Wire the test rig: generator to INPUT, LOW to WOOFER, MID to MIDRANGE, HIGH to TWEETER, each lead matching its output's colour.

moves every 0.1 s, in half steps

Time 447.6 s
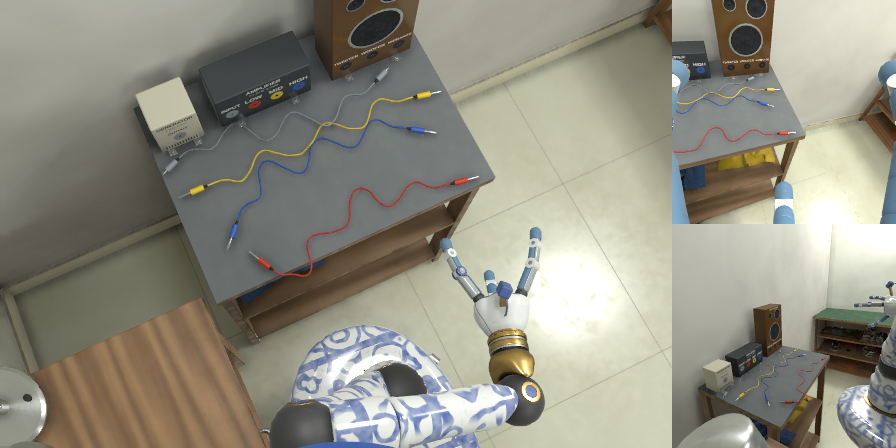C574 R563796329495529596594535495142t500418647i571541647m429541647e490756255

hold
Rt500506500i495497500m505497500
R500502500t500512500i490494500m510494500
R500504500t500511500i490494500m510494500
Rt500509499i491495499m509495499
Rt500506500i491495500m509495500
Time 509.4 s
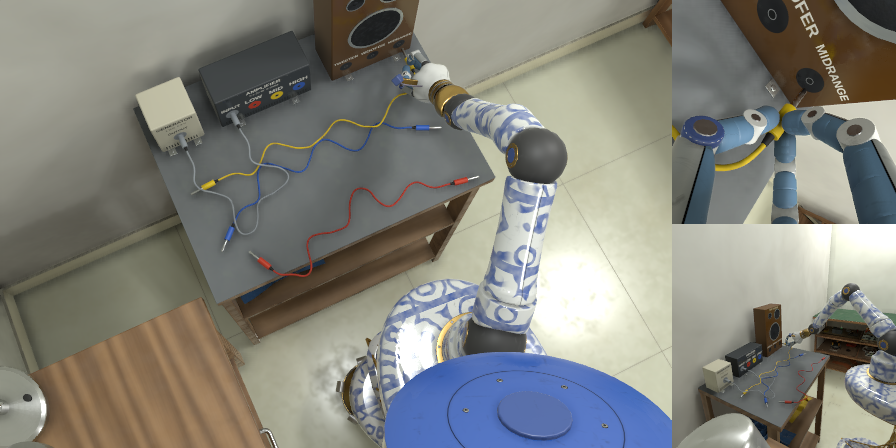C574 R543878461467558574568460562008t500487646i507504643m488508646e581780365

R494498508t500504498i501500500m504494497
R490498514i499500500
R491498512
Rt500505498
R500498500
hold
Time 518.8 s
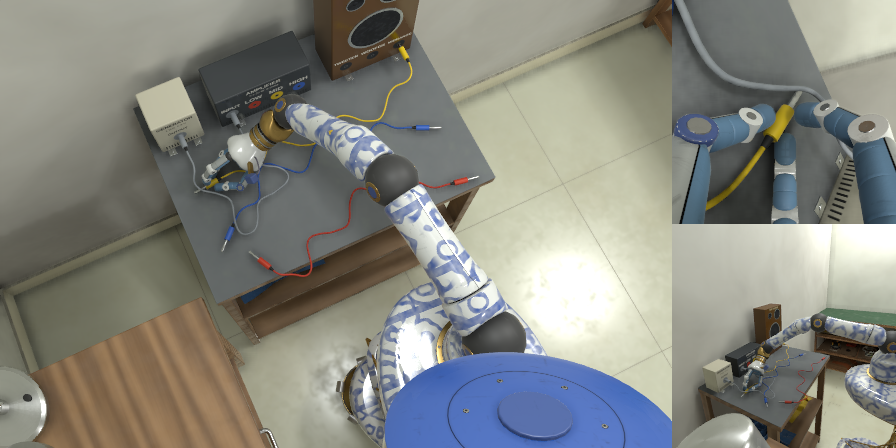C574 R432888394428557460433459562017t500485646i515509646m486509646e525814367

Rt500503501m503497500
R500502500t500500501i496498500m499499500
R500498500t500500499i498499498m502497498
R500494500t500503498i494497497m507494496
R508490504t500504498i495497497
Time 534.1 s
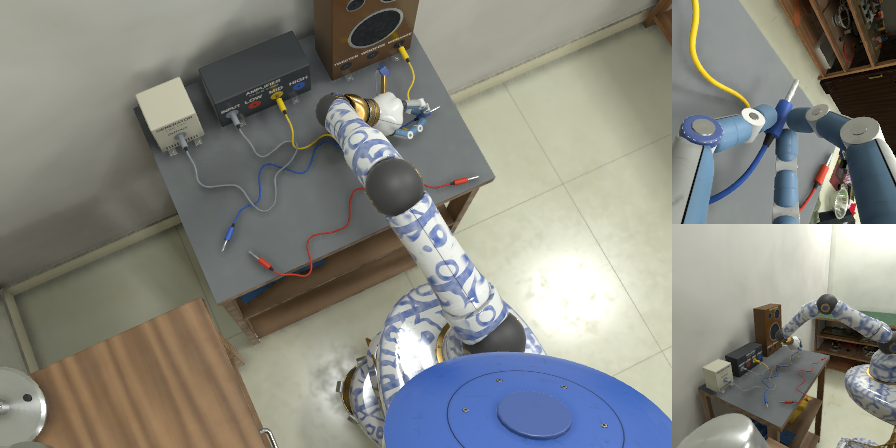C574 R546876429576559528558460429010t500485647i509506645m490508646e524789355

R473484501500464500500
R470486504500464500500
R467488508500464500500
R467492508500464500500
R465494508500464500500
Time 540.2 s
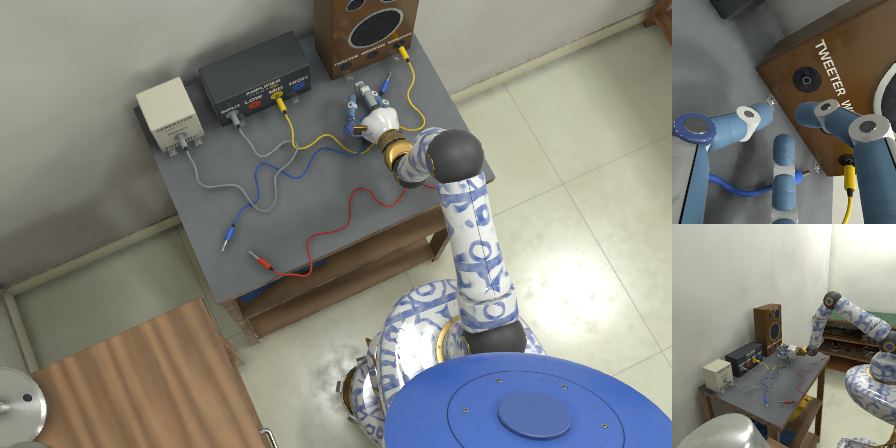C574 R513883446458528587572452550021t500482646i516509646m484509647e550789368

R500496500496510499500t500497500i503501500m497502500
R500492500492520496500
R500488500492526494500
R504486501490530495500
R509486501489532498500
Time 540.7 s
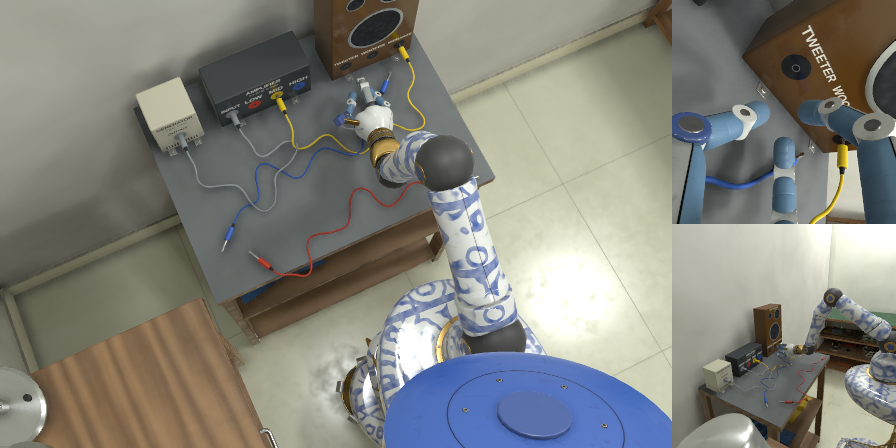C574 R515881446478535591580453538027t500479646i519510646m481511647e545784363

R514490504489532498500
R519494506489534498500
R524498506487534498500
R522502507487532498500e470496481
R522506507487532500500
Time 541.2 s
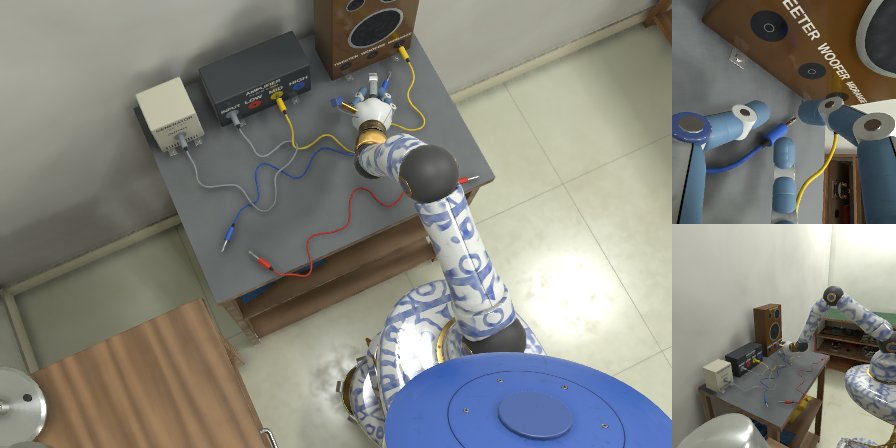C574 R521880448506546589588455518027t500479646i519510646m481511647e537781358

R517508507488534502500
R513510506490534501500
R508510506490532501500
R506510504488530502500
R503508503491526503500
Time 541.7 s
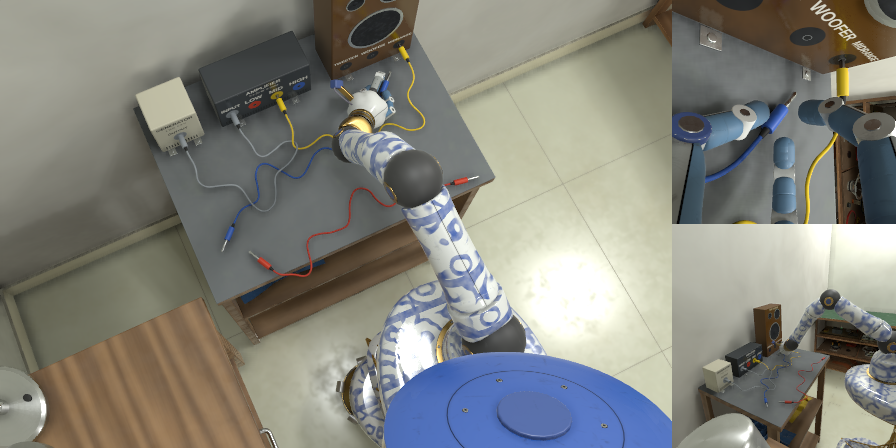C574 R524883449529555578591458496027t500479646i519510646m481511647e532785357

R503506501492520503500
R503504501494512502500
hold
hold
R500498500
R501500502
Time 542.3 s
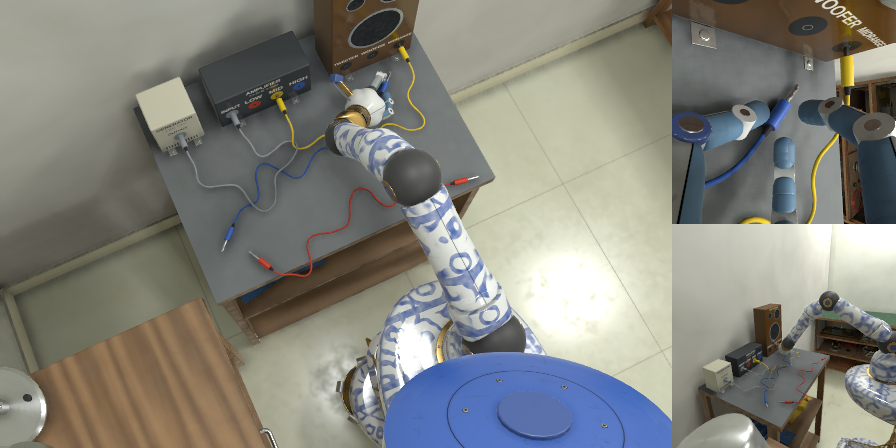C574 R524884449534558574591459490027t500479646i519510646m481511647e531786358

R507504508502498499500
R514510516
R514516514502498499500
R508520510
R504512505500498500500
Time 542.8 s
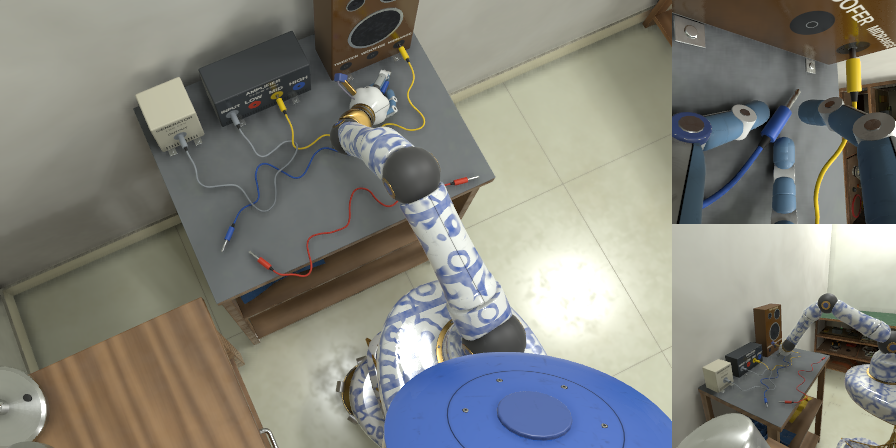C574 R527888452533557575591459491027t500479646i519510646m481511647e531789360

R503504501
hold
hold
R500504500t500502500i498499500m502498500
R500508500t500504500i496498500m504497500
R500510500m504497500
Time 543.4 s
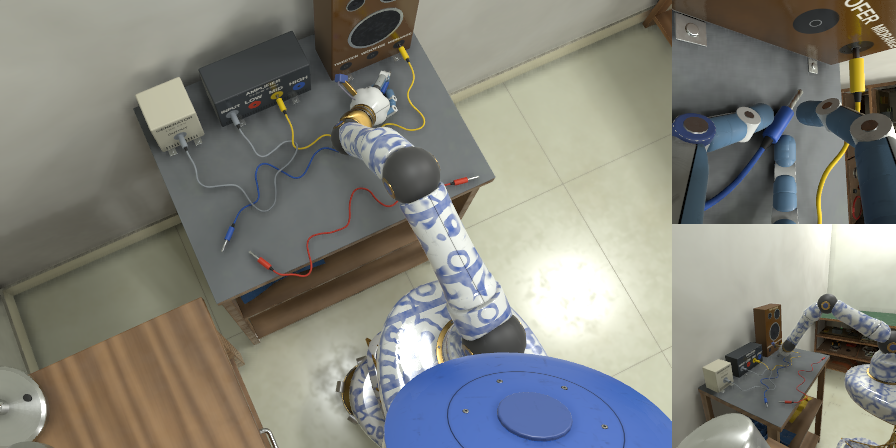C574 R527888452533557575591459491020t500484645i517509646m485510646e531790361

Rt500503501i496498500m503497500
Rt500502501i496498500m503497500
R502502499t500502501i496498500m503497500
R503496501t500499500i497499498m503496498
R503486501t500503498i494497496m507494495
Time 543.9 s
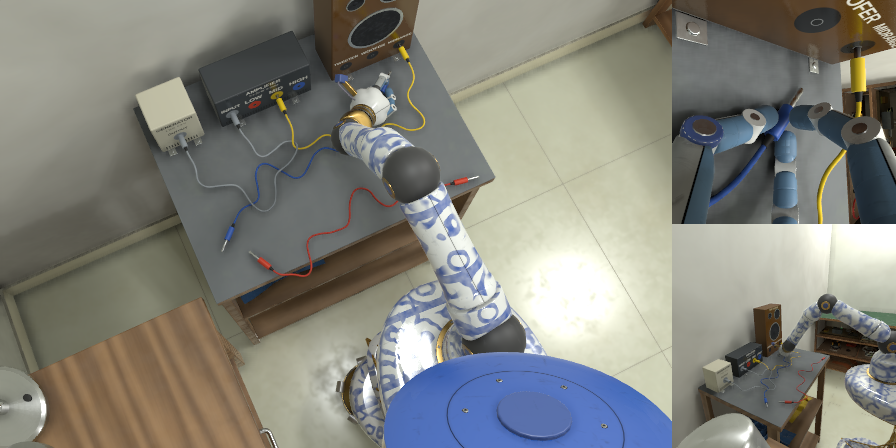C574 R527888452533557575591459492012t500485646i511506645m488508646e531790361

R500474500t500504497
R499466496t500504499i498499500m503497499
R498466494t500503499i501501501m500497500
R498470494
R496476495
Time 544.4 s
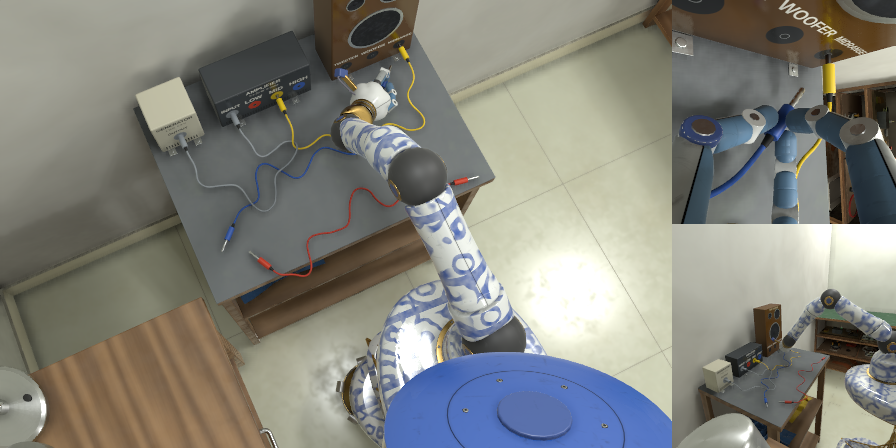C574 R527880451533557575591459492010t500486646i509506644m488508646e533784358

R497484497
hold
R500498500
hold
hold
R499496498500490500500
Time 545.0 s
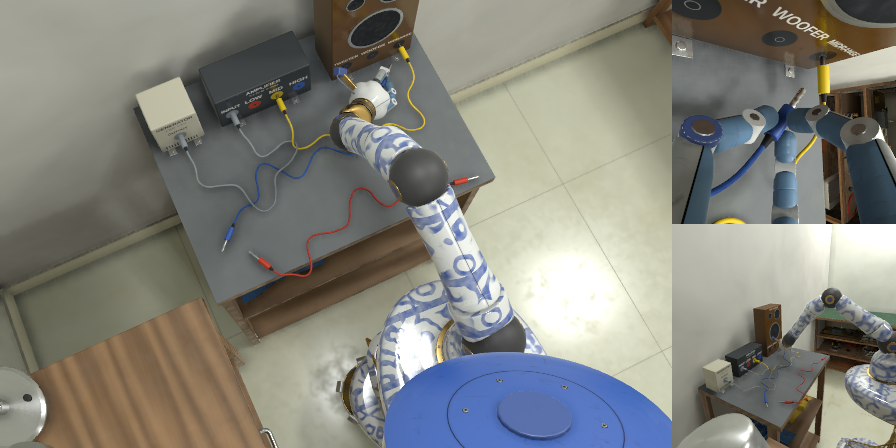C574 R526878451532557576591459493010t500486646i509506644m488508646e534783357

R498492494500480500500
R494492489500472500500
R490492489498468501500
R485492486498466501500
R479494484498464501500i499499499m503496498
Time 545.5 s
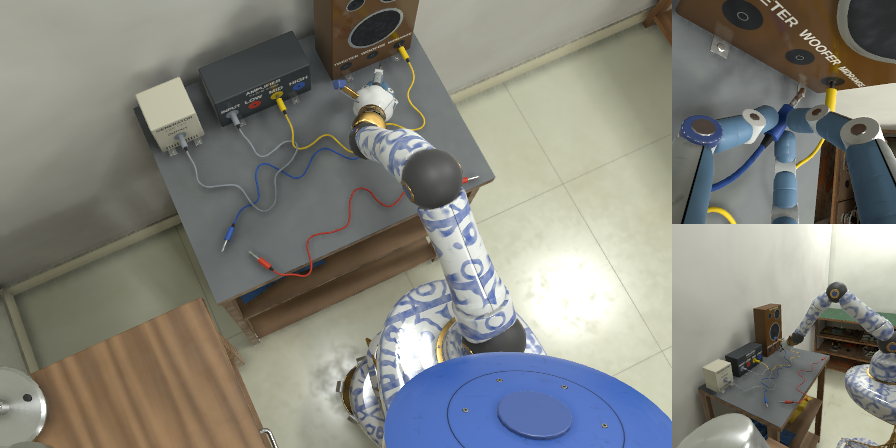C574 R523876448510557581589459519010t500486646i509506644m488508646e538776354

R473496484498464501500i500499500
R472500487498466501500t500504498i499499500
R473502490498466501500i498499500m504495498
R475504496498464501500t500505498i497499499m505495497
R482506502498464501500t500506497i497498498m506494496
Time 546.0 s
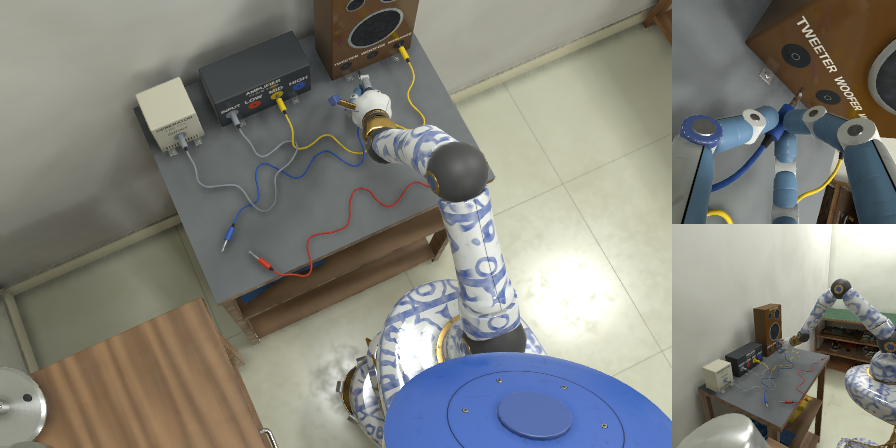C574 R515877445483559579578459547008t500487646i507504644m488508646e548773356

R487508507498466501500i497498498m507493496
R492506507501470502500
R496504508501478502500t500506497i498499499
R499502504500488500500
Rt500505498i500500501m505493497
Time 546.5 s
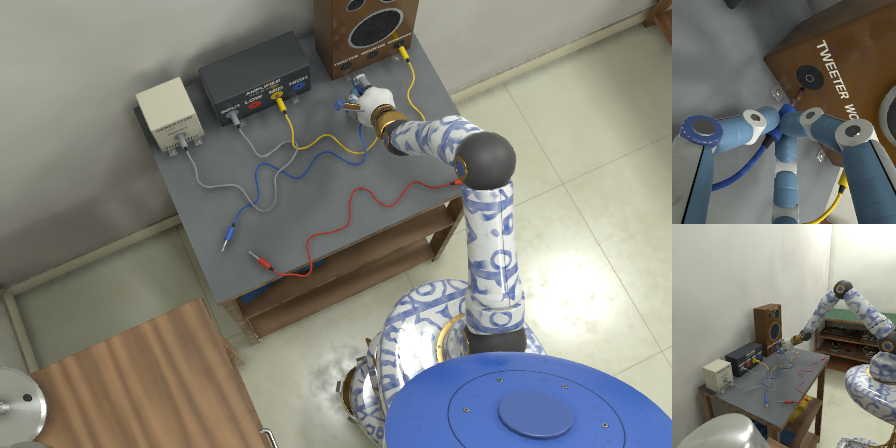C574 R513878446468559574567459562006t500487645i505503642m489508646e559776361

Rt500503499i503502502m502495499
R501500502t500502499i504502502m501496499
Rt500504499i502501501m503495498
R496498506t500505498m504494497
R491496512i498499499m505494497
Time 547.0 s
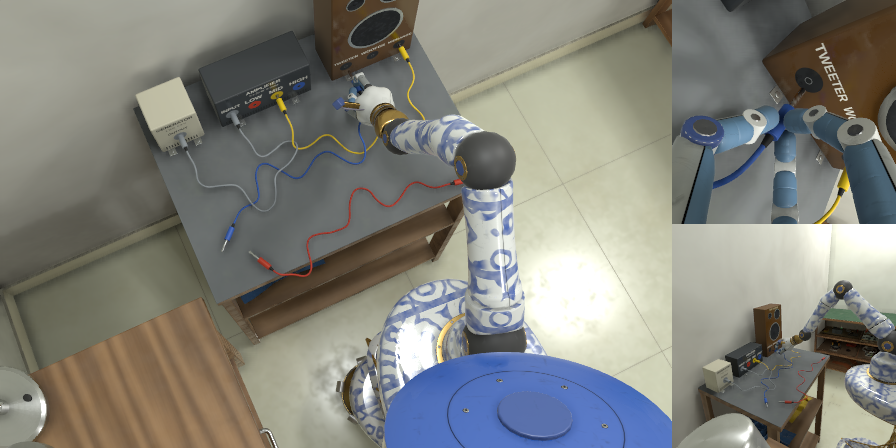C574 R512878447468559574567459562008t500487646i508504644m488508647e559776361

R491496512t500505498
R494498508
R498498505
hold
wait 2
R498500501
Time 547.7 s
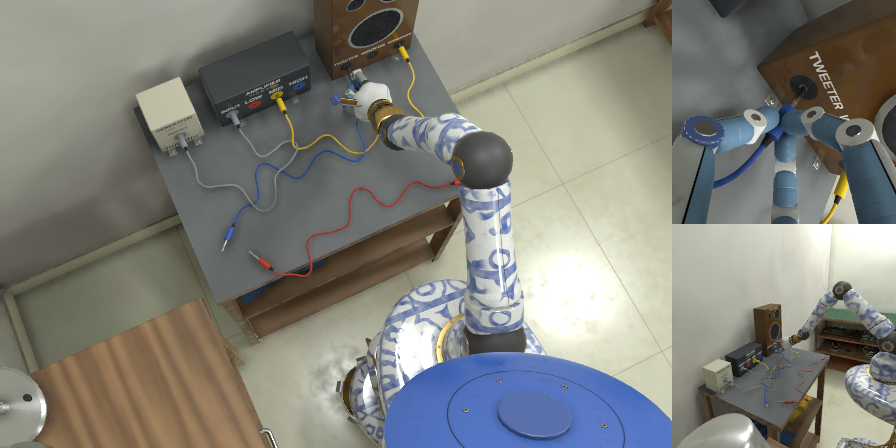C574 R511878449468559574567459562007t500487646i506503643m488508647e558777362

R497500503
R497502503
R499504504
R499502509501498502500
R496500514
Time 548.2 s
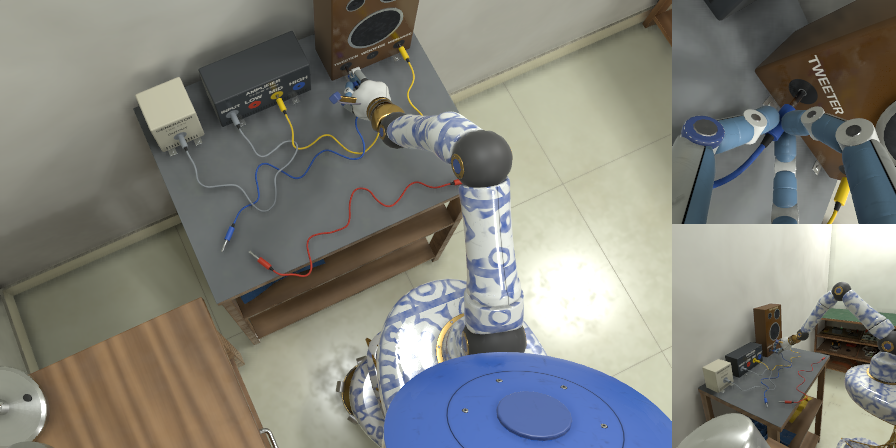C574 R510878450467559574567459562007t500487646i506503643m488508647e559778363

R492500520501498502500
R489502523
R492498520t500506497m506494497
Rt500507497i497499499m509495496
Rt500508496i496498498m511495495
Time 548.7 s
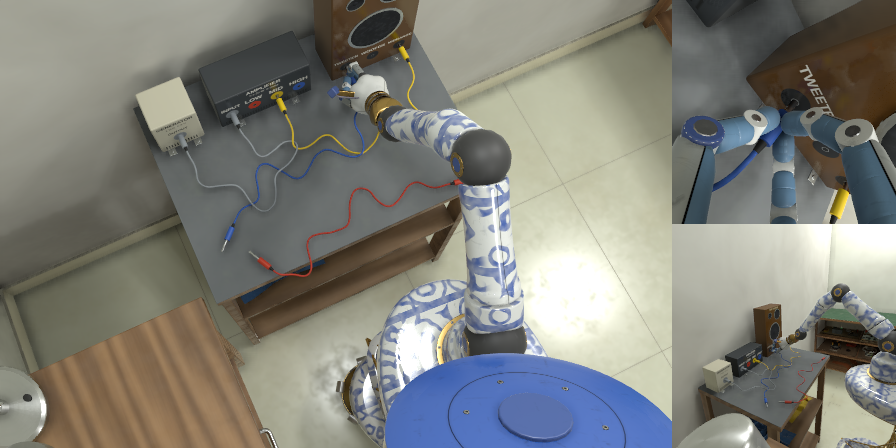C574 R509878454466559574567460563005t500488646i505503643m488507646e559780364

Rt500509496i495497497m512494494
Rt500510495i495497497m512491493
Ri496497497m512490493
Ri495497496m513490492
R496500506t500510495
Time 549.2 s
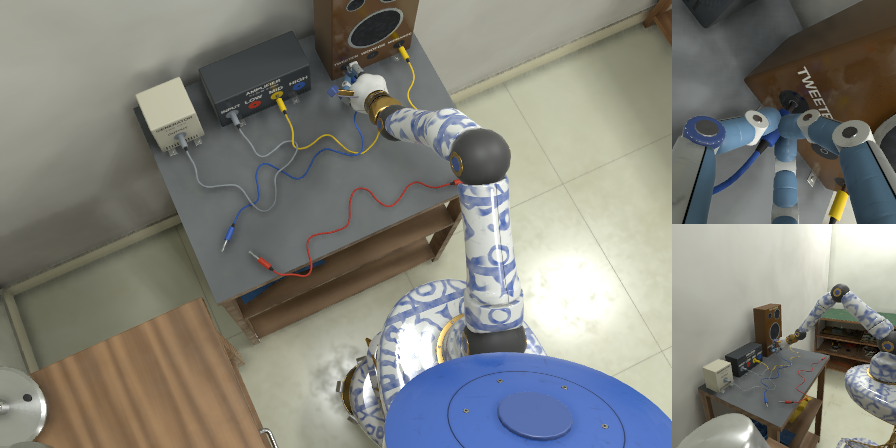C574 R509878455466558574567460562003t500489645i502502641m489508646e558780365

R495500510i496497497
R495502510
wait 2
Rt500506497i499499499m507495496
Rt500501500i499500500m501499500
R494500508t500499500i501500500m499500500
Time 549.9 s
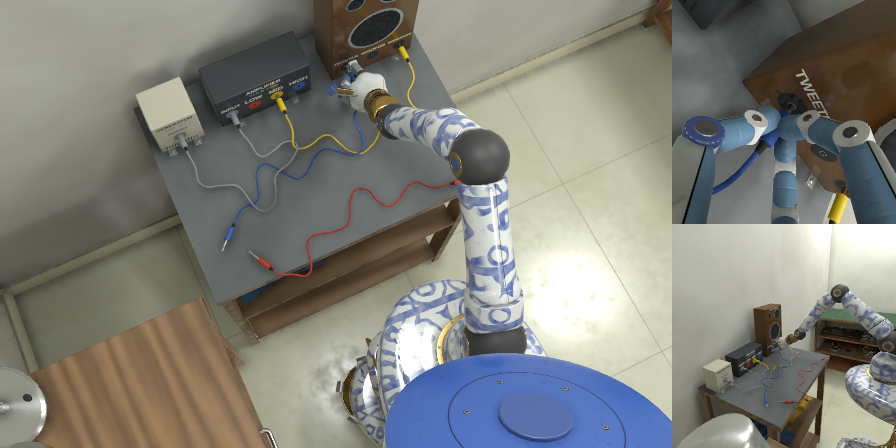C574 R508878455466559574567460563004t500488646i502502641m488508646e558781365

Rt500498500i502501500m499501500
Ri503501500m499501499
Rt500497500i503502501m498501500
R500500500t500493500i509505503m494502500
Rt500493501i511506504m493502500
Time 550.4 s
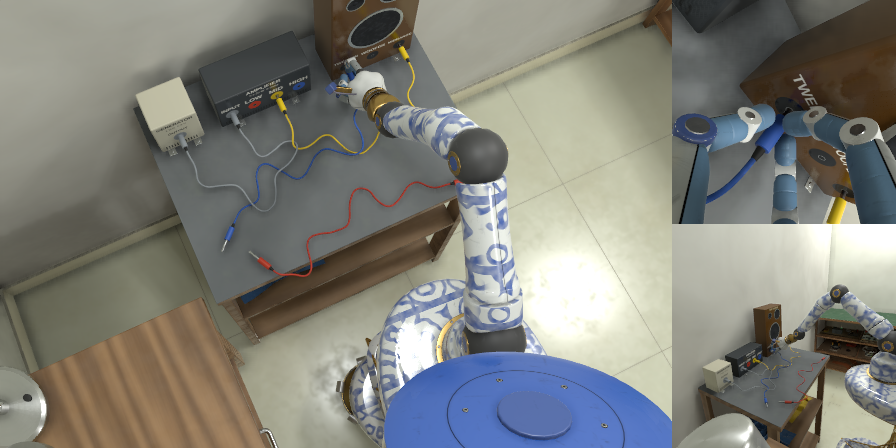C574 R508878456466558574567460563016t500482646i509505643m484510646e558781365

Ri510506504m496501500
Ri507504503
hold
R500498500i503501501
R501494497
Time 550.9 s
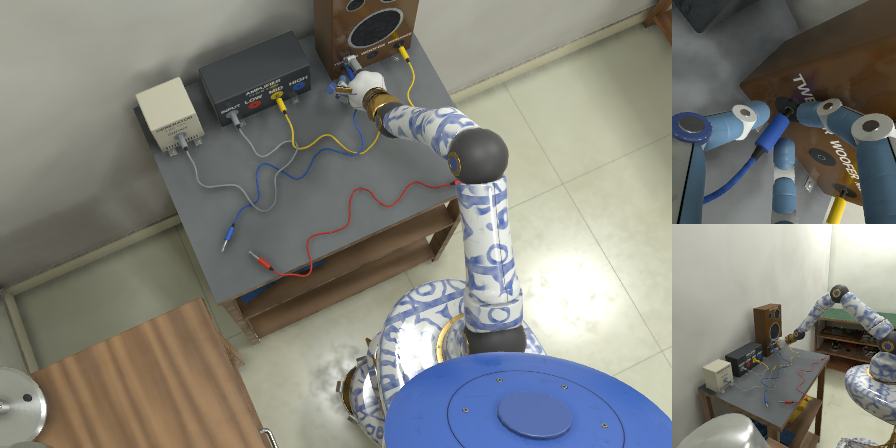C574 R508878456466558574567460563026t500479646i518510646m481511646e558781365

R502490495
R502484489503496501500
R502480482506486504500
R501476474511478507500
R494472466514470510500
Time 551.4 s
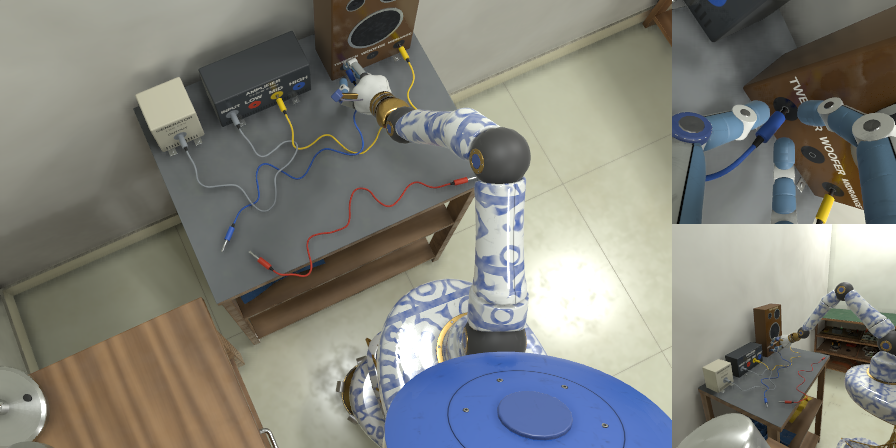C574 R508873451456553573560458568027t500479646i518510646m481511646e566778364

R487472458515466512500
R483474453515466512500
R477478449514466514500
R475482447514464514500
R476484449512464515500e567534508
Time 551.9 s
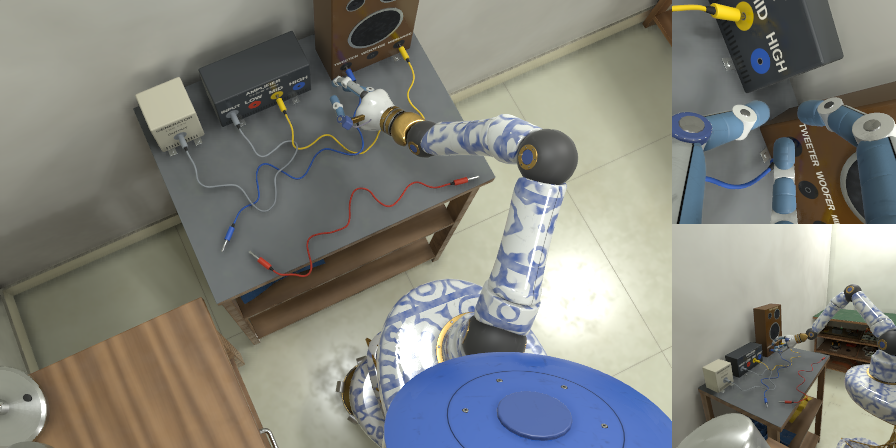C574 R502867437430538560542454578027t500479646i518510646m481511646e586782365

R473486448510464516500e560540508
R469490447509464514500e556544510
R469492449507464513500
R469494449507464513500
R467498450504466511500
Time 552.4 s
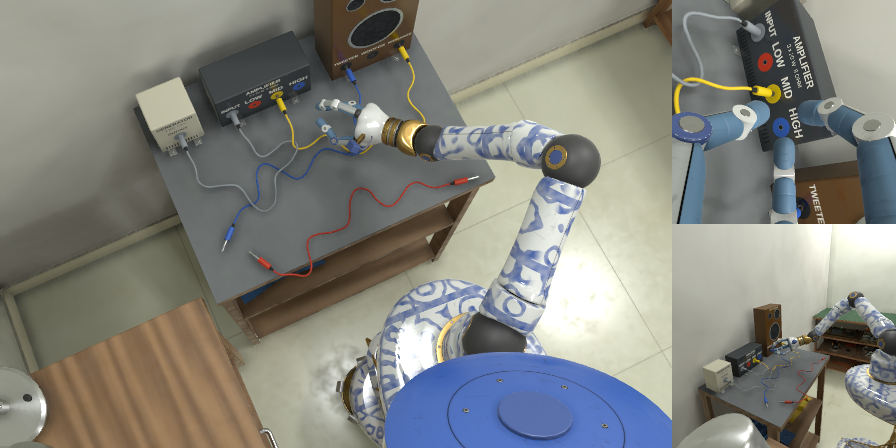C574 R493864423410525537521451585027t500479646i518510646m481511646e599793368

R465498451503466509500
R466498453503464508500
R464500451500464506500
R464502451499466504500
R464502451501466504500
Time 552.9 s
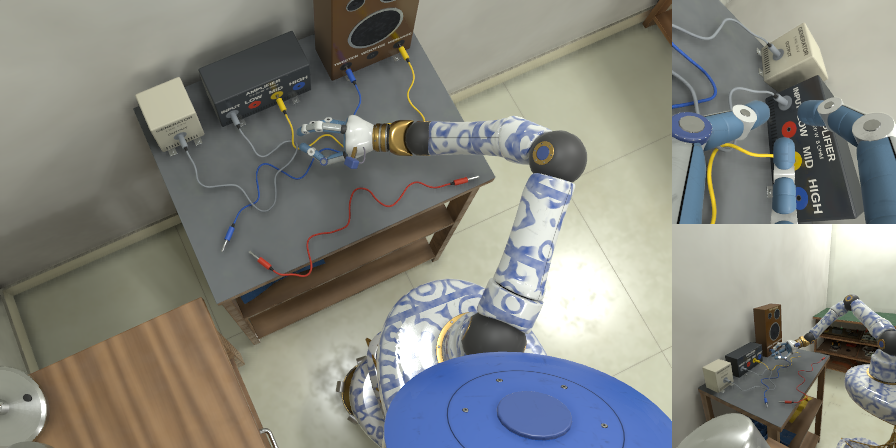C574 R483864409402519506496451587027t500479646i518510646m481511646e596797371

R464504453501466502500
R462504454500466500500
R462504454499466498500
R462506454501466496500
R461506455502466493500e444504509
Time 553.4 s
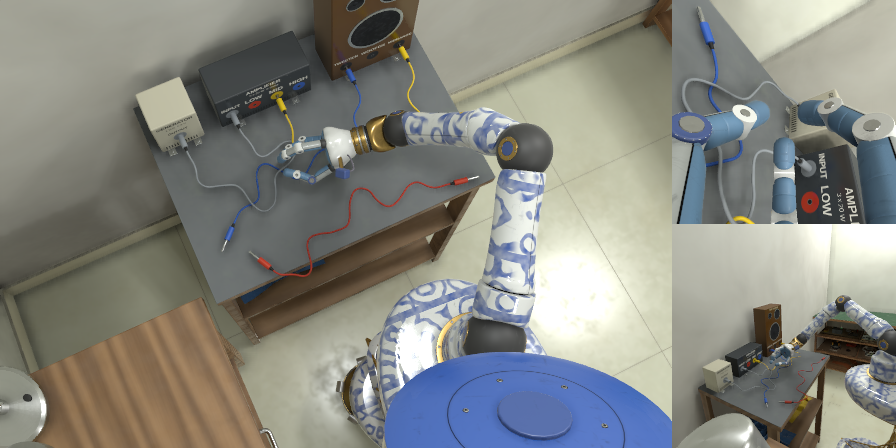C574 R473865395405521475468451581027t500479646i518510646m481511646e581797375

R461508455502466493500
R461510456504466492500
R459512457506466492500
R459514457505466490500
R459516457507468489500
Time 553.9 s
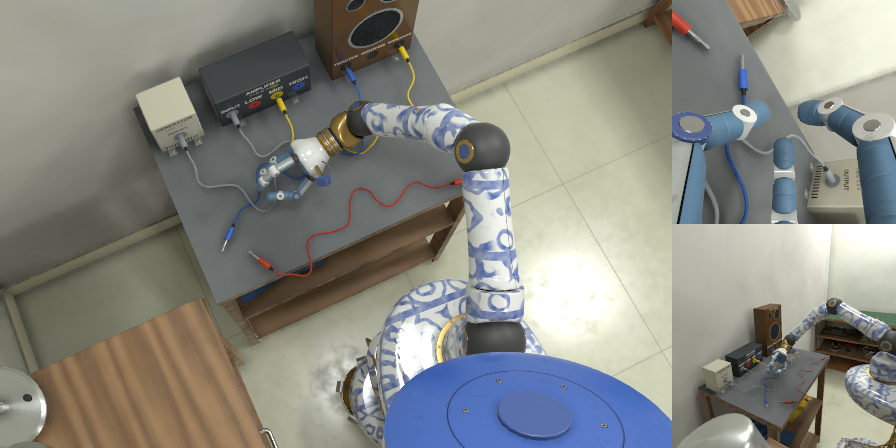C574 R462869382420530447440452564027t500479646i518510646m481511646e564799376

R458520460509468488500
R459524462511468488500e428520494
R458528464512466487500
R461530469512466487500e414524480
R465532474513468489500e407524471
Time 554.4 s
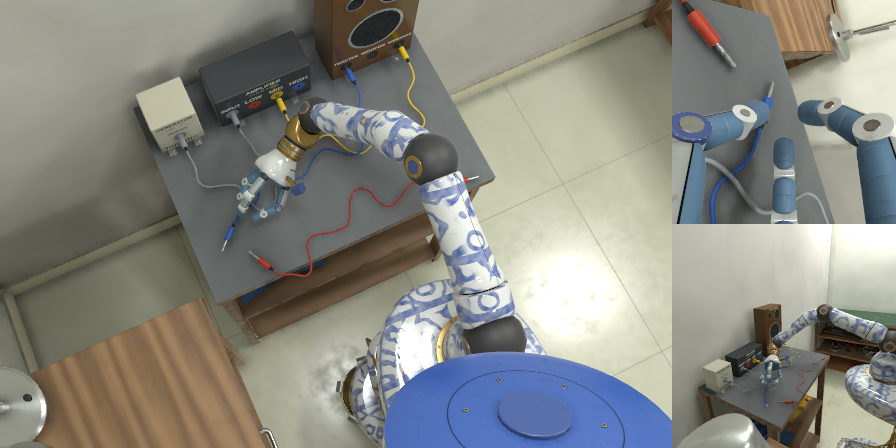C574 R452876372445544429418455536027t500479646i518510646m481511646e542805373

R472530482516468490500e410528466
R480528490518468490500e415534464
R483524495516470490500e430540465
R489518498513476493500e444540473
R496512499509484497500e464526481
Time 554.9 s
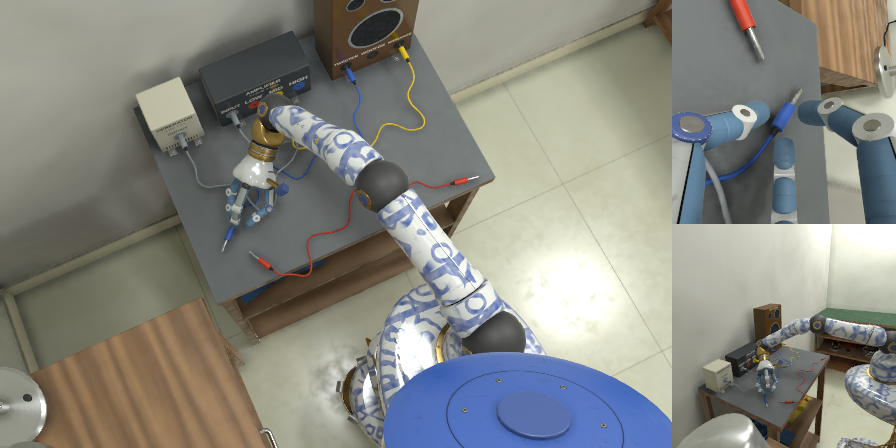C574 R448883370468557424409459507027t500479646i518510646m481511646e521815364

R497504499504492499500e487514492
R500500500
hold
hold
R486504490500502500500
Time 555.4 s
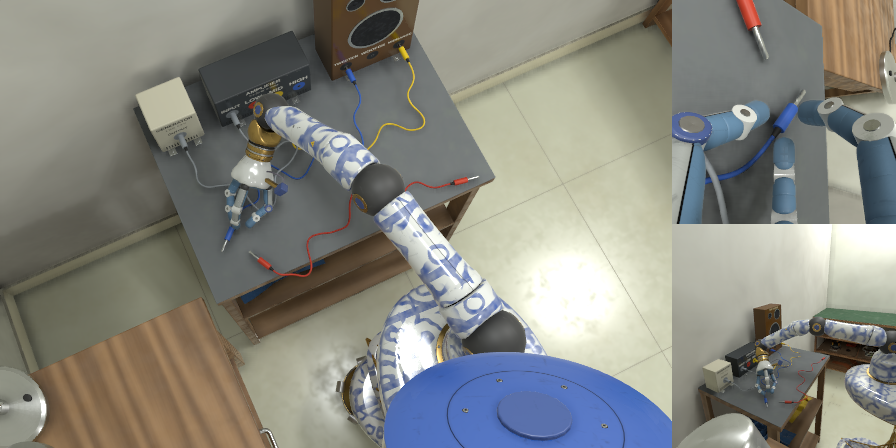C574 R447884369470558424409459505027t500479646i518510646m481511646e519817363

R474510482502504499500
R476518481502504499500
R483522487500504500500
R491514493500504500500
R497504497
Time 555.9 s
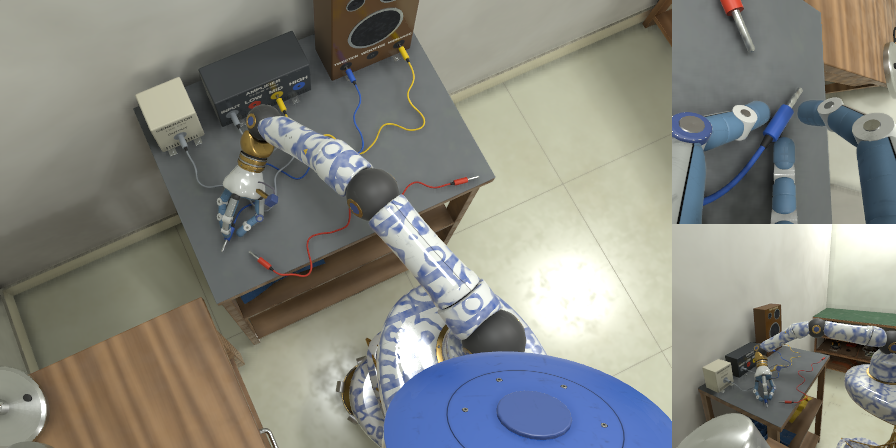C574 R442888366468559426409460508026t500479646i518510646m481511646e517818362

hold
hold
R498504501t500504500i496498500m504497500
R500506500m508495500
R500508500t500504500i496498500m503498500
R500508500t500503501i496498500m503497500
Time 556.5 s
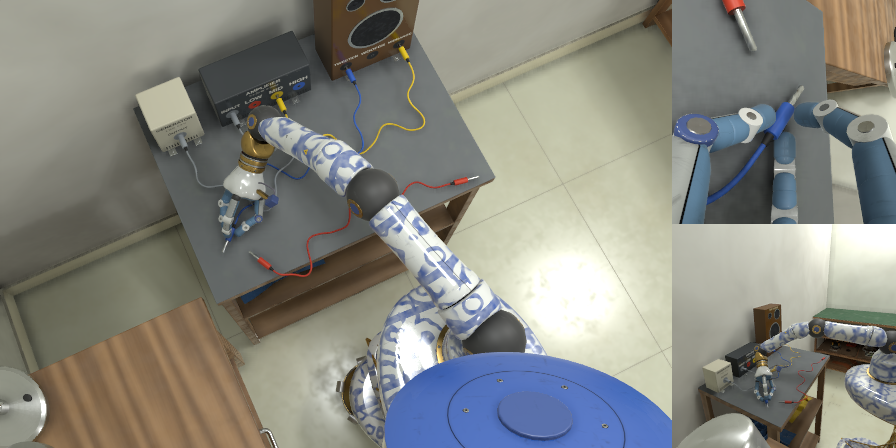C574 R443888366468559426409460508016t500485646i515508646m487509646e517819362

Rt500498501i498499500m499499500
R498502501t500499500i497498498m504496498
R497496499t500503498i493496496m508494496
R500486500t500505497i493496495m509494495
R501474502t500505498i496498498m506495497
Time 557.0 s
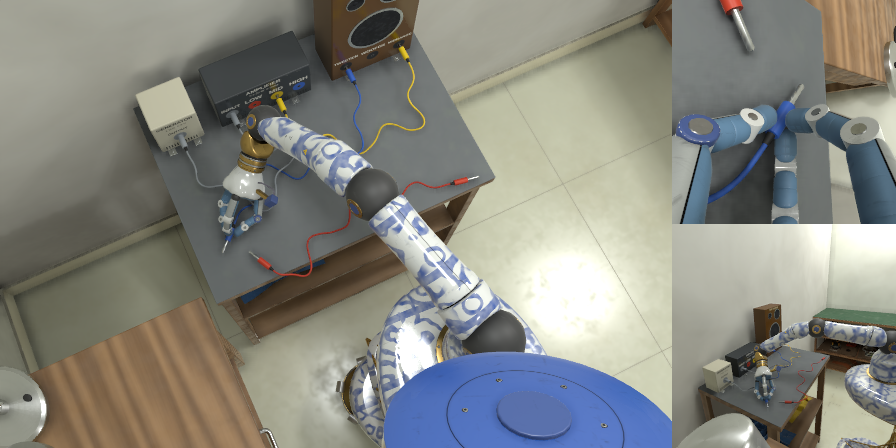C574 R442887366468559426409460508008t500485645i508504643m490508645e517818361

R501466504t500503499i501501501m500496499
R501466504t500502499i503502502m499496500
R504468505t500502499i503502502m499496500
R504476505
R501486504m502497499
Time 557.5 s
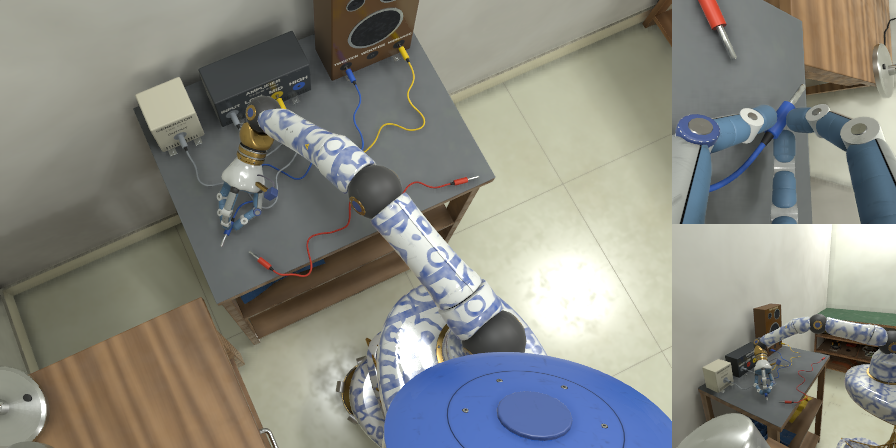C574 R443879367467559426409459508011t500485646i510506644m488507646e518813361

R501492502
hold
hold
hold
R508498499500510500500
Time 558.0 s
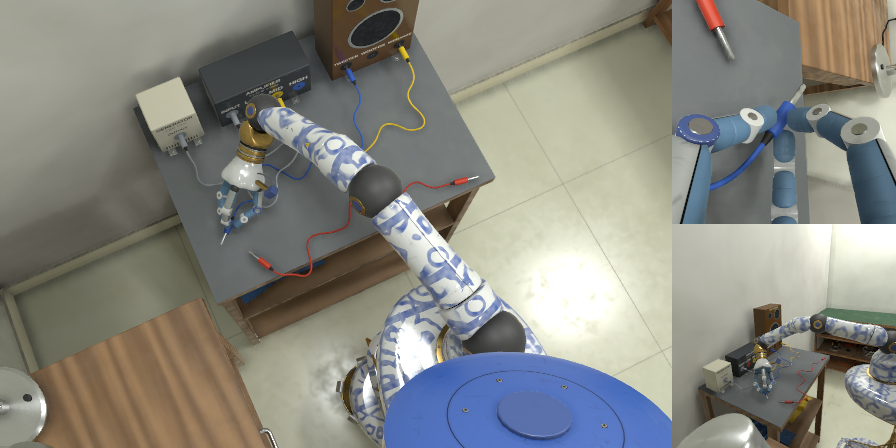C574 R443878367467559426409460509011t500485646i510506645m488507646e518812361

R516496498500522500500
R528492501500530500500t500503499i499499500m503497498e548422504
R536490500500534500500t500504499i498499499m504496498
R547488500502538499500m505495497
R554488502502538499500t500505498i497498498m506495497
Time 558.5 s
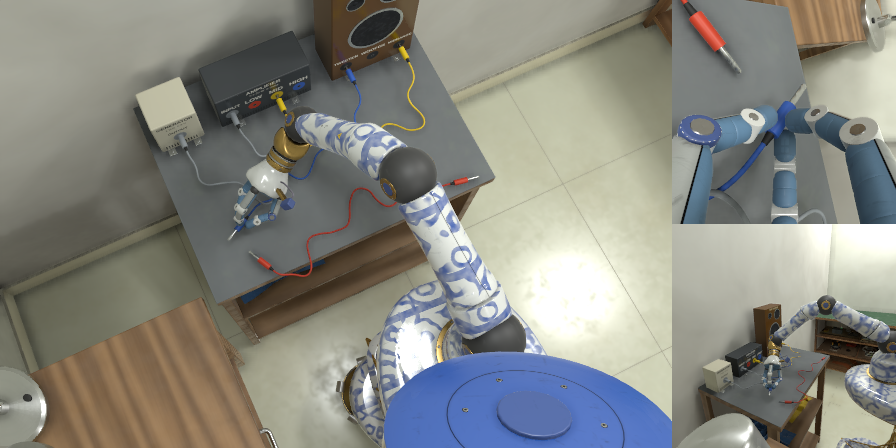C574 R452876368445559441416459537009t500485646i508505644m489507646e530792361

R561488506499536498500t500506497i497498498m506494496
R563488510499536498500t500503498i501500500m503496498
R563490511501536497500t500502499i503502502m500496499
R562490514501536497500
R560490519499536498500
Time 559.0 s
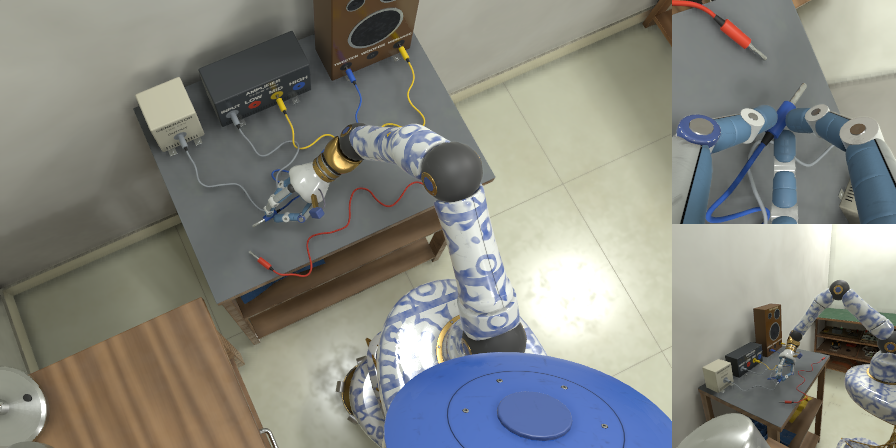C574 R467874371430560461432460561010t500485646i509505644m488507646e546775356

R557492524499536498500
R555492529499536498500
R552494532500538500500
R549496538500538500500e540480488
R544498542499536498500
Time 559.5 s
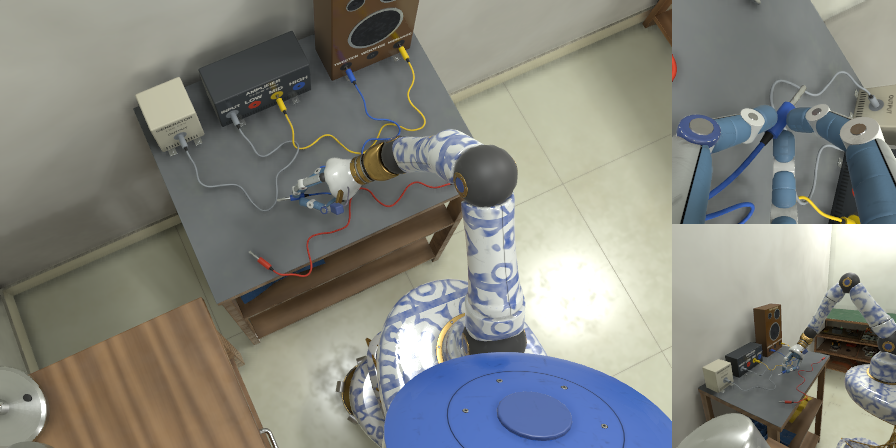C574 R483872382421560491460460583011t500485646i510506645m488507646e557767352

R539498545499536498500
R535500549501538497500
R530502553502538499500
R524504555500538500500m503497498
R516504558499538498500
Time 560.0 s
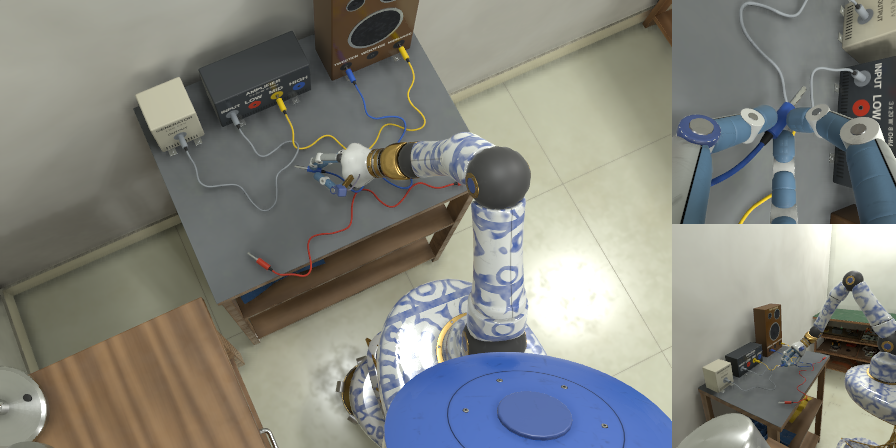C574 R491873397423561519491461592011t500485646i509506645m488507646e562765350

R512506557501538497500t500503499i499499499m504497498
R506508559502538499500t500504498i498498498m505496497
R501508561500538500500t500505498i497498498m506495497
R494508561499538498500t500506497i497498498m507494496
R489508559501538497500i497498499m507494496
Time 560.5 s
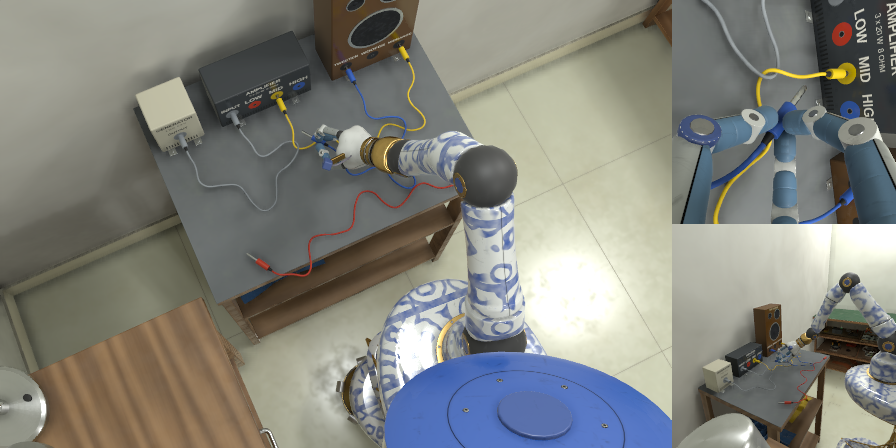C574 R492875414435562544523461589007t500486645i507504642m489508646e557767352

R485510559502538499500
R482510557502538499500m506493496
R480510552501540497500
R480508545501540497500
R481506536501538497500
